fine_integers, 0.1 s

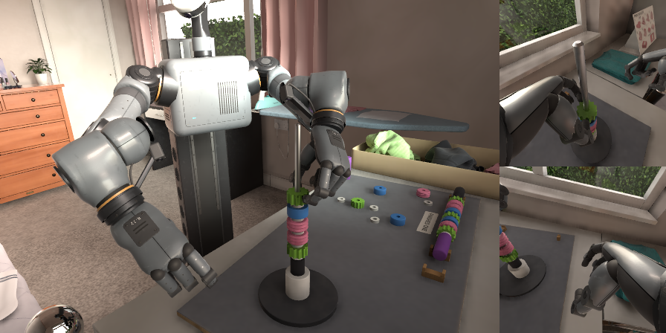R 738 -278 171, -16 39 -91, 98 18 -9, 30, tips 17 14 108, 27 78 109, 6 44 74, -13 40 67. L 710 -59 232, -15 -45 -88, -99 12 10, 23, tips 17 -19 108, 26 -71 110, 6 -45 64, -13 -42 57. Base. Camera 1146 -368 489, -85 40 -34, 44 89 -5
73849,-27843,17147,-17745,-20916,-2790,2960,1674,1450,10796,2679,7764,10914,560,4355,7450,-1309,4007,6680,71036,-5899,23249,18041,-19913,3385,2262,1686,-1894,10822,2620,-7146,10950,560,-4464,6413,-1349,-4230,5717,0,0,0

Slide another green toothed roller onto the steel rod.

73849,-27826,17163,-17748,-20918,-2788,2963,1682,1374,10795,2641,7761,10918,560,4422,7405,-1326,4006,6692,71433,-3405,23281,18042,-19916,3387,1744,1785,-2294,10722,2620,-6850,10850,560,-4364,7463,-1349,-4030,6667,2,0,-3
